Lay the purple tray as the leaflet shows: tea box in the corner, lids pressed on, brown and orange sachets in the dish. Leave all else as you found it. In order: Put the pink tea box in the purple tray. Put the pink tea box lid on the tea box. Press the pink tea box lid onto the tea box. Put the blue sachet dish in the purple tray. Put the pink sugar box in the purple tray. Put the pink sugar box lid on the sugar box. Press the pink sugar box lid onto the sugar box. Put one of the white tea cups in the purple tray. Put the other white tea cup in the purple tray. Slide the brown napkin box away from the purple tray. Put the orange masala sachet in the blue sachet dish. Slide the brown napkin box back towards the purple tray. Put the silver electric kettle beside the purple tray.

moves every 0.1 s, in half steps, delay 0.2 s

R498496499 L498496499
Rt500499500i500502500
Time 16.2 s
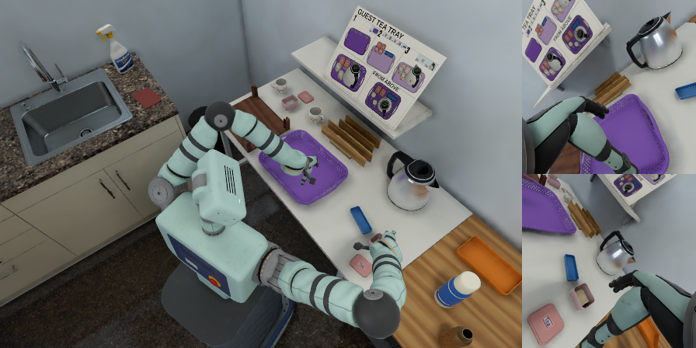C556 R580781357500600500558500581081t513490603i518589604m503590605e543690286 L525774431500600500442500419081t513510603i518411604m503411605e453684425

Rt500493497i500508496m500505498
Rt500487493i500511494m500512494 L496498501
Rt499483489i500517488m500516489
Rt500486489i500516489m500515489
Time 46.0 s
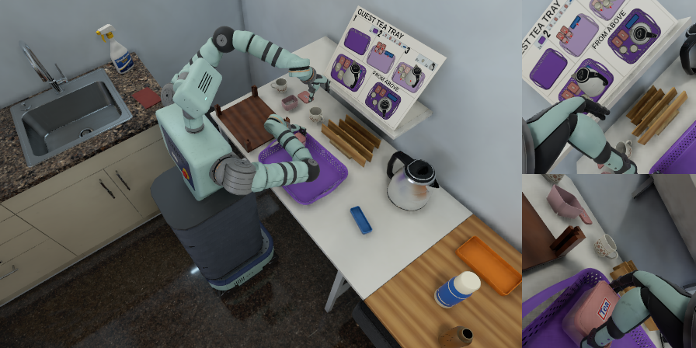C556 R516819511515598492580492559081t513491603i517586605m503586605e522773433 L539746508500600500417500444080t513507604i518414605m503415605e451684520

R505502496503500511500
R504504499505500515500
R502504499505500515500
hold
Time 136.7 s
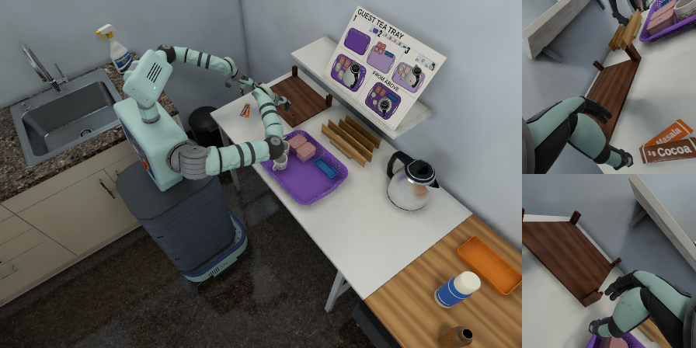C556 R499797537501600500583499556046t512510605i517568606m503569606e490757450 L457813587500600501400500498060t513498605i518425606m503424605e366744589

L484518476498520501500
L493506490
hold
hold
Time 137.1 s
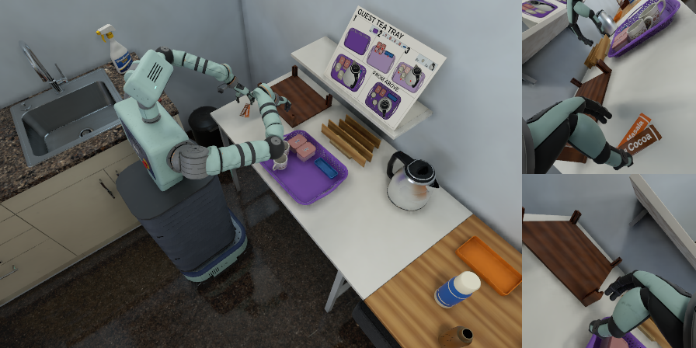C556 R500798538500600500583500556046t512510605i517568606m503569606e490757450 L452819580500600500402500522060t513498605i518425606m503424605e362748589

hold
hold
L499512496t500497500i500504500m500504500
L499528496502502499500
L499540496
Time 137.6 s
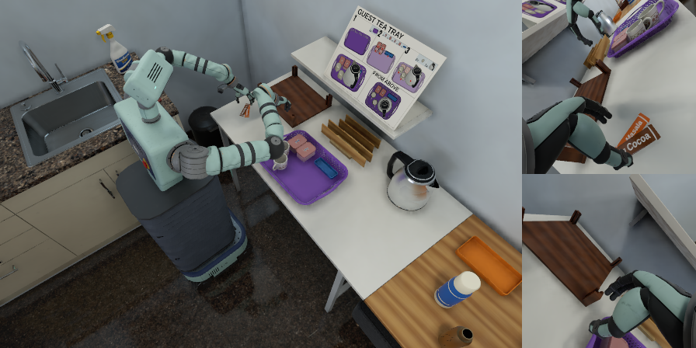C556 R500798538500600500583500556046t512510605i517568606m503569606e490757450 L452820580500600500402500522060t513497605i518425606m503424605e362748589

L499544496t500500499i500499500m500500501
L501536496t500494500i500504500m500502500
L499524498500500500500t500499500i500501500m500501500
R499496496 L499512498t500495500i500503500m500502500
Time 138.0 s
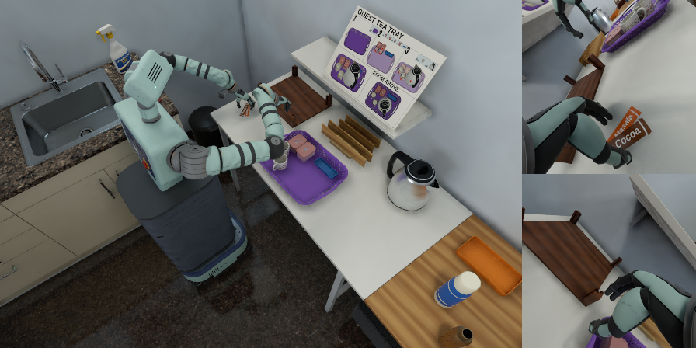C556 R500798538500600500583500556046t512510605i517568606m503569606e490757450 L452829580500600500403500523055t513495605i518428606m503428606e363753588

Lt500501500i500498500m500499500
Lm500499500
hold
Li500498500m500499500
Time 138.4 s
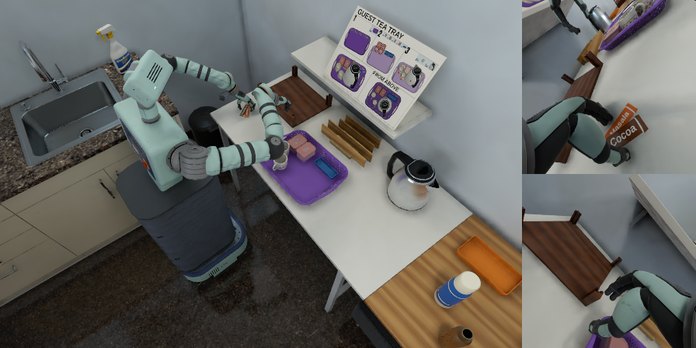C556 R500798537500600500583500556046t512510605i517568606m503569606e490757450 L452831580500600500403500523050t513492605i518430606m503429605e364756587

hold
Lt499498500i500502500m500502501
Lt500496500i500504500m500505500
hold
Lt500496500i500505500m500505500
Lt500496500i500505500m500505500
Lt500496500m500505500
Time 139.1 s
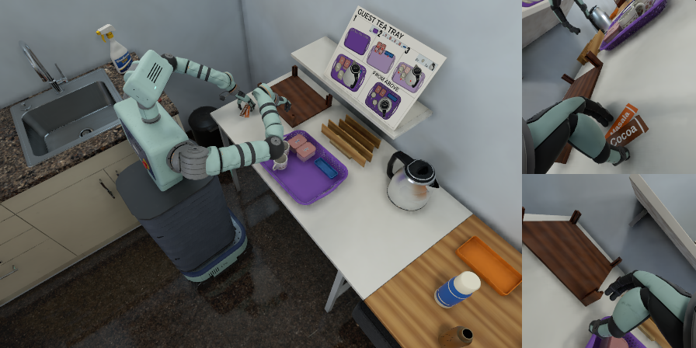C556 R500798537500600500583500556046t512510605i517568606m503569606e490757450 L452831580500600500403500523046t513491605i518431606m503433605e364756587

L497500497t500496500i500505500m500505500
Lt500496500i500505500m500505500
Lt500495500i500506500m500505500
Lt500495500i500506500m500505500
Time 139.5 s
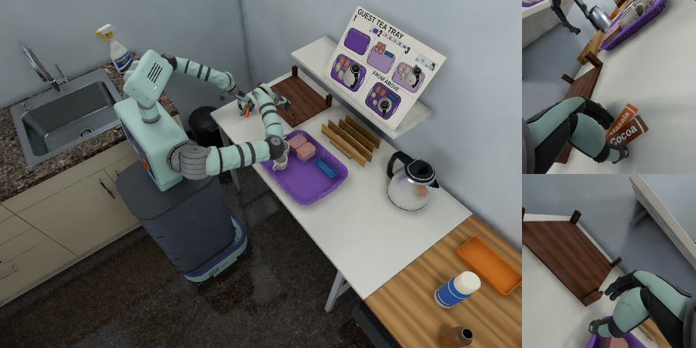C556 R500798537500600500583500556046t512510605i517568606m503569606e490757450 L452831579500600500403500523038t513488605i517435606m503439605e364756587

L498500499t500495500i500506500m500505500
Lt500494500i500507500m500505500
Lt500494500i500507500m500505500
Lt500494499i500508499m500505500
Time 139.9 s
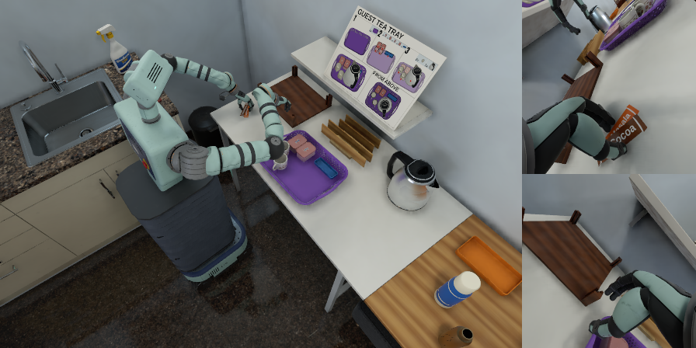C556 R500798537500600500583500556046t512510605i517568606m503569606e490757450 L452831579500600500403500523028t513483605i518440606m503445605e364756587

Lt500494499i500508499m500505500
Lt500495500i500508499m500505500
Lt500496500m500506500
Lt500495500i500505500m500506500
